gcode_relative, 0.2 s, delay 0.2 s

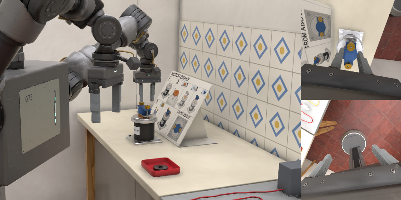R 342 -43 336, 0 0 -100, -6 -100 0, 110. L 189 804 195, 0 0 -100, -85 -53 0, 36. Camera 785 -1153 621, -28 94 -21, 96 29 1

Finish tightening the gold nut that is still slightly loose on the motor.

T2 G91 G1 X-5.9 Y6.2 Z4.0 A-0.1 B0.0 C23.8 S36.3
